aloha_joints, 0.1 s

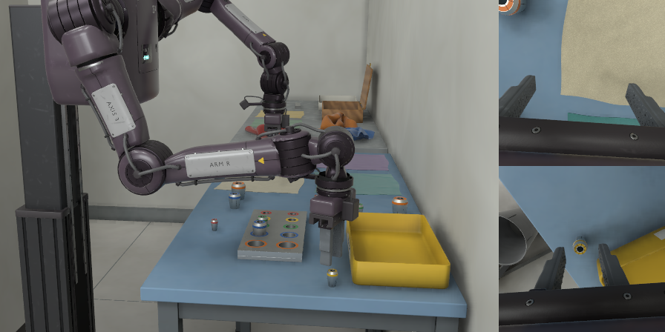R joints 19 0 4 83 -3 -102 23, 545 -244 62, 0 0 -100, 41 91 0, 40. L joints -43 113 10 109 -52 5 122, 382 419 111, 0 0 -100, 0 100 0, 110. Torso joints 845. Base. Camera 516 -1341 493, -11 97 -23, 99 12 0
[-0.743, 1.970, 0.171, 1.907, -0.903, 0.088, 2.123, 1.00, 0.325, 0.004, 0.062, 1.453, -0.052, -1.777, 0.409, 0.36, 0.845, 0.000, 0.000, 0.000]

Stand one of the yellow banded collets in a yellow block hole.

[-0.743, 1.969, 0.170, 1.907, -0.903, 0.088, 2.122, 1.00, 0.335, 0.010, 0.073, 1.437, -0.058, -1.769, 0.395, 0.36, 0.845, 0.000, 0.000, 0.000]
